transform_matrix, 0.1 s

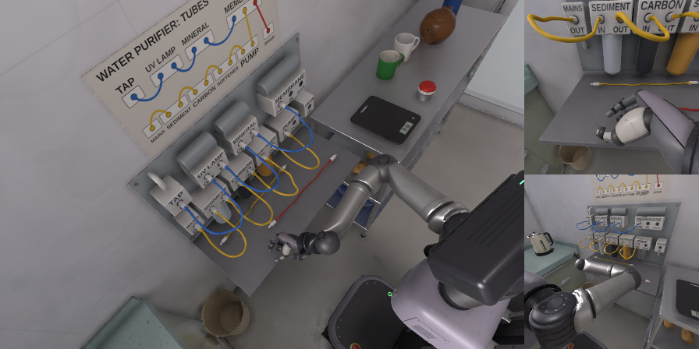R 457 140 860, 18 72 -67, 95 -31 -7, 12, tips 13 22 104, 13 57 105, 6 36 62, -8 34 56. Base. Camera 211 270 1786, 43 -31 -85, -75 -65 -15
matrix: 0.260 0.948 0.182 0.457 0.621 -0.309 0.720 0.140 0.739 -0.074 -0.669 0.860; gripper: 0.012; thumb: 0.013 0.022 0.104; index: 0.013 0.057 0.105; middle: 0.006 0.036 0.062; ring: -0.008 0.034 0.056
base: 0.000 0.000 0.000

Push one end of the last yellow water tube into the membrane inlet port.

matrix: 0.186 0.965 0.183 0.507 0.680 -0.261 0.685 0.181 0.709 -0.003 -0.705 0.835; middle: 0.005 0.036 0.062
